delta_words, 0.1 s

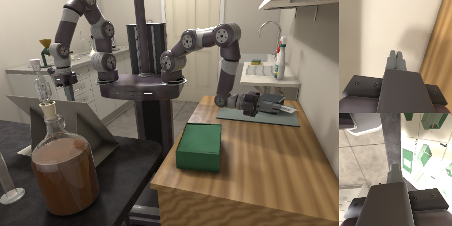R -488 329 990, -1 100 0, -23 -1 -97, 0. L 405 350 808, 82 1 -57, -1 100 1, 4. Base. Camera 519, -2 40 92, 100 5 0

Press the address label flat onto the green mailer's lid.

R right 0 tipaway 0 L left 8 near 14 cw 1 close 4 B497499509
